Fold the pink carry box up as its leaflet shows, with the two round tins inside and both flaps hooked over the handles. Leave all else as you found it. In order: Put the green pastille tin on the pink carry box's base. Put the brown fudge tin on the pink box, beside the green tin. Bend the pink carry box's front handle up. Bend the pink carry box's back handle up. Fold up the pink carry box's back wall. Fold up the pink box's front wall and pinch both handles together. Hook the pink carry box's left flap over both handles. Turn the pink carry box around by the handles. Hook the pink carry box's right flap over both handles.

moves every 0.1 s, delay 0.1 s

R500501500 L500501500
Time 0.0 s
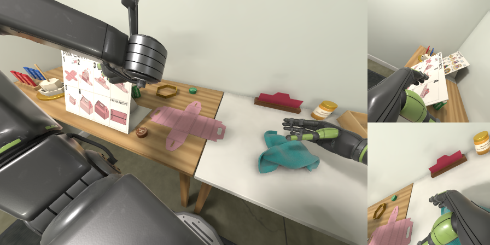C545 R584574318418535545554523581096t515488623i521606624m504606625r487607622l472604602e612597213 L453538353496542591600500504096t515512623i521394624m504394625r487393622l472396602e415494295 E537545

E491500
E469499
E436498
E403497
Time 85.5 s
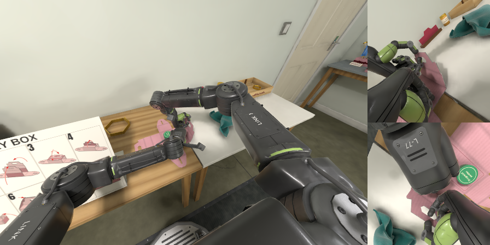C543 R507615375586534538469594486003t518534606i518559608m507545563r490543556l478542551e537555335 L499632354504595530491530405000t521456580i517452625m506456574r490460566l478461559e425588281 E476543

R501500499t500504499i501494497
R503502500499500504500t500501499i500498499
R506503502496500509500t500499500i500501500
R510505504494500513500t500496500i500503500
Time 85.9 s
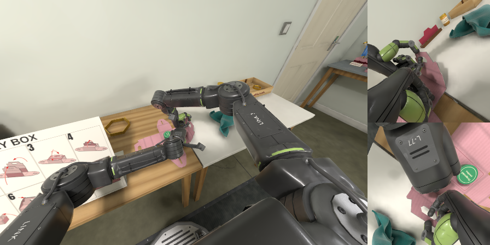C543 R508615375584538538465592484003t517534606i518559608m507545563r490543556l478542551e539555335 L500632354504595530491530405000t521456580i517452625m506456574r490460566l478461559e426588281 E476543

R512505504493500515500t500494501i499505500 L499504499e502505497
R509504502493500516500t500494501i499507500m500499505r500498504l500499504 L499501497e502507496
R503500501493500517500t500496500m500500506l500499503 L498497496500499501500e500505497
R494497497493500517500m500500506r500498507l501498506 L495492493500497500500e497502498
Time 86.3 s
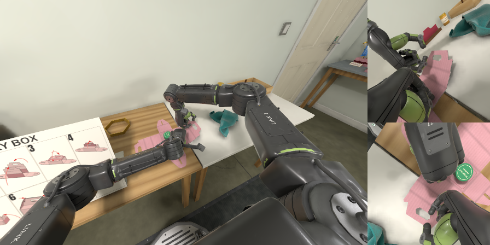C543 R511618376573560533446580475011t517529607i517565608m507544565r490542558l478541553e550556335 L499633353503596529491529405000t521456580i517450625m506456574r490460566l478461559e425590279 E476543

R486494494493500516500m500500506l500500503 L493488490501495499500i500501500
R479495492493500516500l500500503 L490489487502493499500
R475496491492500516500m500499504r500500502l500500502 L487491485502491499500i500501500
R474497491492500516500r500500502 L486492485502490499500i500501500
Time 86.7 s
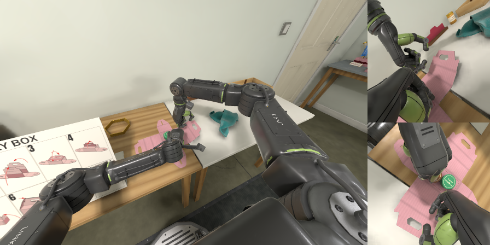C543 R503617373554581524426559466013t518527606i517567608m507544573r490541563l478540557e556557335 L495628348502595532501532405000t521456580i517451625m506456574r490460566l478461559e422592277 E476543

R472497490493500516500 L486493486502490498500
R470500488494500515500r500500502l501500501 L486495488502491498500
R466501486494500514500e493506500 L486497489502491499500e494502497
R462504482495500513500e488506501 L486500491502491499500e495501498
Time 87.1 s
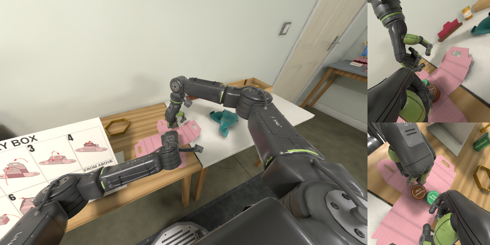C543 R491617369536592516416540462013t518527606i517567608m507544574r490541565l479540558e556560335 L490625344500594535514534407000t521456580i517452624m506456574r490460566l478461559e420594275 E476543

R458506480495500511500l500499501e485508500 L485502493502491499500
R456508478495500510500 L485504493502491499500
R455508478496500510500 L485504494503491499500
R455508478496500511500 L485504494503491499500
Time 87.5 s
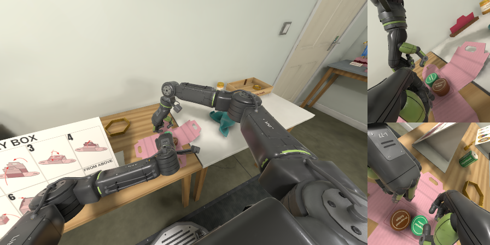C543 R472619361521597509411522459013t518527606i517567608m507544574r490541566l479539560e549564335 L483625341498593538527537411000t521456580i517452624m506456574r490460566l478461559e418595274 E476543

R456508478496500511500 L486504494502491499500
R456509478496500510500e476511497 L486504495502491498500
R457510479496500509500e474509496 L486505496502492498500
R462514479497500507500 L488507497502493499500
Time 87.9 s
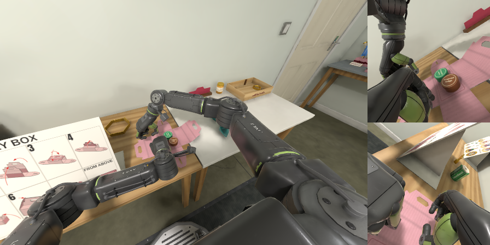C543 R452622352506600503409506458013t518527606i517567608m507544574r490541566l479539560e540570334 L477627339495591541540539417000t521456580i517452624m506456574r490460566l478461559e417598271 E476543

R467517480499500505500 L490509499502494499500
R473520483 L492510501501496499500
R479520486 L494509502500497500500
R488517491500500500500 L496505501500498500500
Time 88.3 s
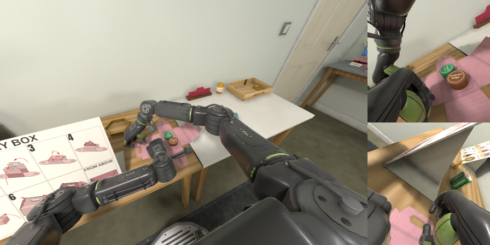C543 R438631343500600500409500458013t518527606i517567608m507544574r490541566l479539560e529576330 L473631340493591542547540421000t521456580i517452624m506456574r490460566l478461559e417601269 E476543

R494512495 L499503500
R498506497
hold
L500501499
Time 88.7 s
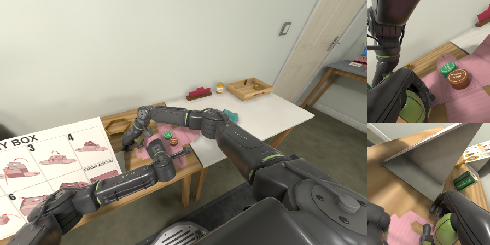C543 R436634342500600500409500458013t518527606i517567608m507544574r490541566l479539560e527578329 L473631340493591542547540421000t521456580i517452624m506456574r490460566l478461559e417601269 E476543

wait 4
R501501500 L501500500
hold
hold
hold
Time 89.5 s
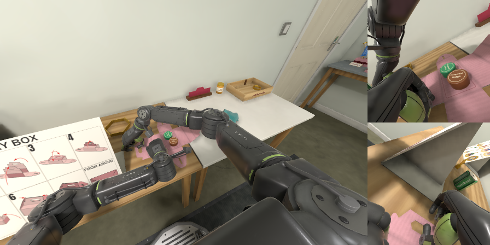C543 R437634342500600500409500458013t518527606i517567608m507544574r490541566l479539560e527578329 L473631340493591542547540421000t521456580i517452624m506456574r490460566l478461559e417601269 E476543

R501503499 L503503498500499500500
R502506499 L505505497
R502508499 L506506497
R501508499 L504506497
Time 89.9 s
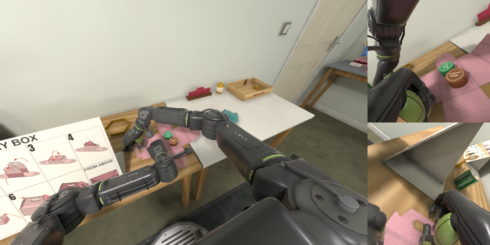C543 R437636342500600500409500458013t518527606i517567608m507544574r490541566l479539560e527579329 L474632340493591542548540422000t521456580i517452625m506456574r490460566l478461559e418602269 E476543

R500507499 L502506498
R500505499 L501507499
R501504499 L501507499
Li500503499
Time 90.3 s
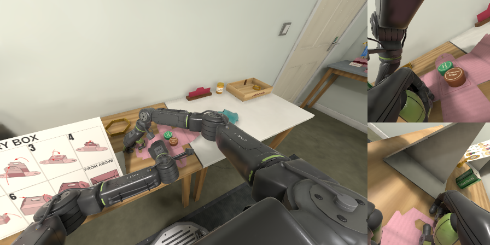C543 R437637343500600500409500458013t517527606i517566607m507544574r490541566l479539560e527580329 L475633340493590542548540422000t521456580i517450625m506456574r490460566l478461559e419603269 E476543

hold
L500507500499500500500i501504499
Rt500505501i500496501
R501503500t500505500 L501506499i501504499
Ri500495500 L501505499i501504499e500497502
R501503500t500500499i501495501
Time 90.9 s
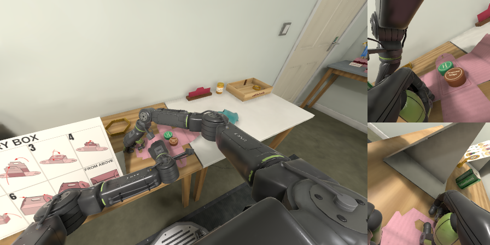C543 R437637343500600500409500458008t518531607i518563608m507544574r490541566l479539560e527580329 L475633340492590542548541423000t521456580i517451625m506456574r490460566l478461559e419603269 E476543

Rt500497500 Li500505498
Ri501496501
Ri500495500
Ri500495500
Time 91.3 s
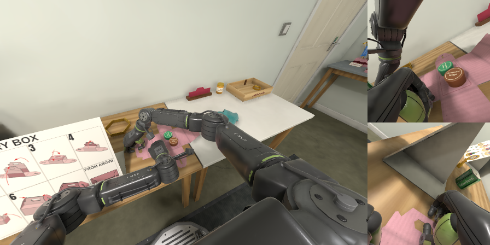C543 R437637342499600500409499458008t517528607i519558608m507544574r490541566l479539560e527580329 L475633340492590542548540422000t521456580i517452624m506456574r490460566l478461559e419602269 E476543

Ri500495500
Ri501496501
Ri500500501
Rt500503499i500499499r500500499l500500499
Rt500505498i500497497m500500497r500500497l501501498
Rt501507498i501495497l501500497
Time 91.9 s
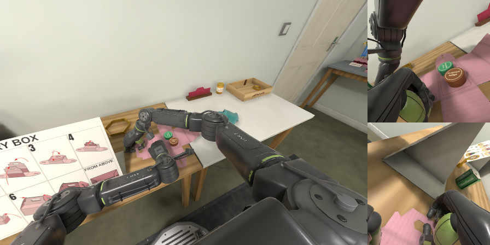C543 R437637342500600500409500458006t517529606i519555608m507544574r490541566l479539559e527580329 L475633340492590542548540422000t521456580i517453624m506456574r490460566l478461559e419602269 E476543

Rm500500497r500500497l501501497
Rm500500497r500500497
R501503500t500503497m500500497l500500498 Li500502499
R501500499499500502500m500500497r499500497l500500498
